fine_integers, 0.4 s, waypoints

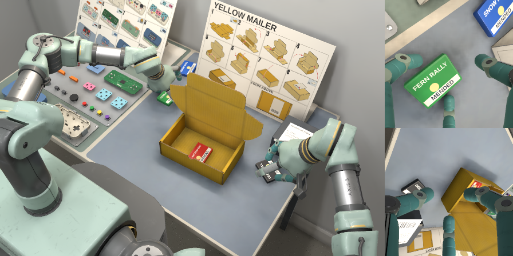R 470 -264 149, -3 50 -87, -6 87 50, 47, tips 0 -32 147, 27 16 147, -27 16 147. L 649 196 26, 45 -1 -89, 89 -3 45, 80, tips 0 48 146, 42 -24 147, -42 -23 147. Base. Camera -108 -425 1015, 52 36 -78, 57 -82 0
47010,-26415,14911,1005,-30249,-8056,4728,0,-3188,14664,2706,1608,14675,-2726,1592,14676,64859,19551,2632,19869,19259,4636,7957,0,4768,14648,4151,-2400,14678,-4157,-2344,14685,0,0,0

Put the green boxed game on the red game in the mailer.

47042,-26414,14887,1009,-30253,-8052,4699,0,-3188,14676,2740,1608,14635,-2699,1580,14644,64869,19563,2627,19863,19259,4630,6796,0,4743,14646,3551,-2000,14678,-3128,-1864,14691,3,0,0
